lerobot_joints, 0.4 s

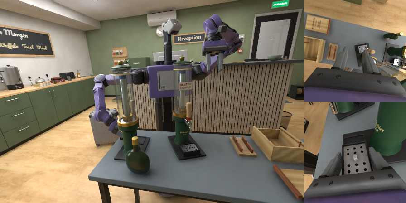R joints 85 99 60 111 132 56 -119, 371 -329 55, 23 78 -58, 96 -28 0, 73. L joints 140 34 68 91 87 94 9, 546 118 444, 41 -11 -90, -26 -97 0, 40. Torso joints 678. Base. Camera 1161 -204 498, -96 5 -29, 7 100 -7
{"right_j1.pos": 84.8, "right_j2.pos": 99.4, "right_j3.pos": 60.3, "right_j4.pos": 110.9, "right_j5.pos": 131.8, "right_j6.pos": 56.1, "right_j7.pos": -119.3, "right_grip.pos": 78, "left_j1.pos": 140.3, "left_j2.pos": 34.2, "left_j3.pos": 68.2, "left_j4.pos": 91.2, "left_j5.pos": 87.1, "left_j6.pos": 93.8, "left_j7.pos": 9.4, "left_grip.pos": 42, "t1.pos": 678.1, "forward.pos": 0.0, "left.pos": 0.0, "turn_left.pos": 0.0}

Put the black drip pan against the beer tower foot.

{"right_j1.pos": 85.5, "right_j2.pos": 93.8, "right_j3.pos": 58.4, "right_j4.pos": 114.7, "right_j5.pos": 133.9, "right_j6.pos": 46.2, "right_j7.pos": -112.6, "right_grip.pos": 67, "left_j1.pos": 140.3, "left_j2.pos": 34.2, "left_j3.pos": 68.2, "left_j4.pos": 91.2, "left_j5.pos": 87.1, "left_j6.pos": 93.8, "left_j7.pos": 9.4, "left_grip.pos": 42, "t1.pos": 678.1, "forward.pos": 0.0, "left.pos": 0.0, "turn_left.pos": 0.0}
